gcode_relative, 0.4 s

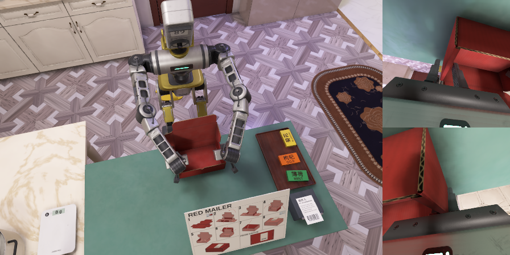R 483 -99 811, -56 -4 -83, 6 -100 0, 9. L 502 139 849, -51 -3 -86, 6 -100 0, 30. Base. Camera 996 -61 1960, -51 5 -86, 15 99 -3

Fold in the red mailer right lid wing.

T1 G91 G1 X0.0 Y0.0 Z0.0 A0.0 B0.0 C0.0 S4.4
T2 G91 G1 X-0.8 Y0.3 Z-39.1 A0.1 B-0.2 C-0.1 S8.1
